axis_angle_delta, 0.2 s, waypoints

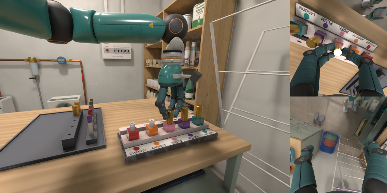R 329 -270 377, 0 0 -100, 0 100 0, 126, tips 0 -75 146, 12 74 147, -12 74 147. L 477 268 95, 0 0 -100, -100 1 0, 15, tips 0 17 145, 12 -18 147, -12 -13 146. Base. Head 45 14. Camera 174 67 239, 68 69 -25, 71 -70 0

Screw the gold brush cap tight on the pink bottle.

right position: 0.0 0.0 0.0; index: 0.0 0.0 0.0; middle: 0.0 0.0 0.0
left position: 0.0 0.0 0.0; rotation: 0.18 0.85 0.50 0.1; gripper: 2.4; thumb: 0.0 0.6 0.0; index: 0.0 -0.6 0.0; middle: 0.0 -0.8 0.1
base: 0.0 0.0 0.0
head: -0.1 0.0
